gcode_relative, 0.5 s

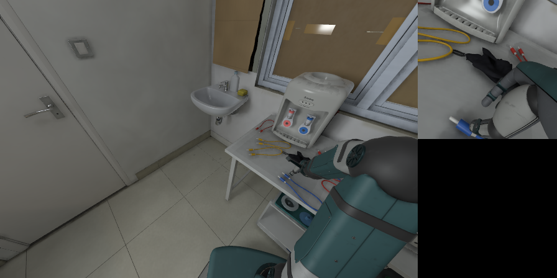R 552 -167 802, 19 21 -96, 74 -67 0, 14, tips 15 27 125, 15 67 125, 6 44 74. Base. Camera 22 190 1438, 73 15 -66, 20 -98 0

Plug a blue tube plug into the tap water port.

G91 G1 X-4.3 Y11.4 Z-35.0 A1.0 B-0.9 C-0.9 S14.2
